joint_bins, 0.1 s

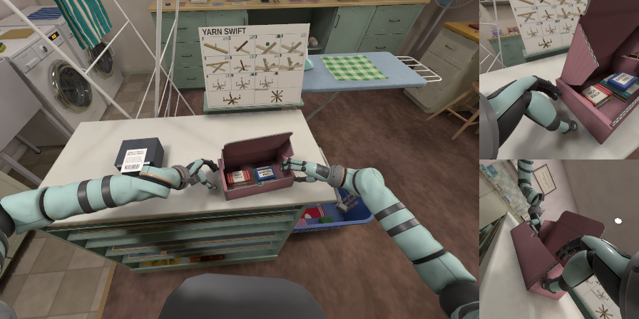R joints 18 38 -21 92 138 -57 -75, 461 -128 53, 30 68 -67, 13 66 74, 52, tips 12 7 104, 17 71 105, 3 71 105. L joints 40 59 -61 121 34 -50 117, 444 106 39, 5 -61 -79, -100 -9 0, 55, tips 12 -5 105, 17 -73 105, 3 -73 105. Torso joints 289. Base. Camera 112 5 552, 62 4 -78, 6 -100 0

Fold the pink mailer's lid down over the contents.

121 128 128 138 116 144 130 159 128 128 128 128 128 128 128 128 128 136 131 121 121 137 144 112 175 128 128 128 128 128 128 128 128 128 128 128 128 128
